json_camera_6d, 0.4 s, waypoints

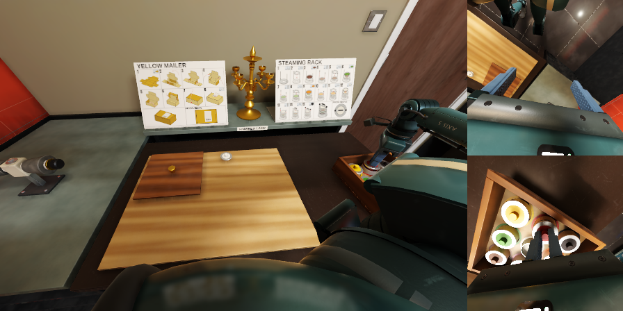R 533 23 591, 0 74 67, 60 -54 60, 14. L -320 48 46, 0 74 67, -87 34 -37, 110. Base. Head -30 42. Camera 486, 0 -74 -67
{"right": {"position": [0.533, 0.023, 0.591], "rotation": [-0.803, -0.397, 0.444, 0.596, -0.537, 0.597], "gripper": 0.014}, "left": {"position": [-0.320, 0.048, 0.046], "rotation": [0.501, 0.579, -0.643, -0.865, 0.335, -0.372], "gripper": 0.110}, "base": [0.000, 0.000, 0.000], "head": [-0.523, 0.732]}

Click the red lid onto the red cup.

{"right": {"position": [0.534, 0.040, 0.606], "rotation": [-0.803, -0.397, 0.444, 0.596, -0.537, 0.597], "gripper": 0.000}, "left": {"position": [-0.320, 0.048, 0.046], "rotation": [0.501, 0.579, -0.643, -0.865, 0.335, -0.372], "gripper": 0.110}, "base": [0.000, 0.000, 0.000], "head": [-0.520, 0.732]}
